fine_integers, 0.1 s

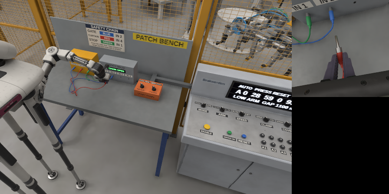R 656 -315 1010, 42 2 -91, 3 -100 -1, 13. Base. Camera -384 -934 1994, 69 18 -70, 29 -96 4
65645,-31475,100966,-30526,-425,-6709,1263,0,0,0

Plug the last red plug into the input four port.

67076,-36176,100662,-30600,-347,-6698,0,1,1,1
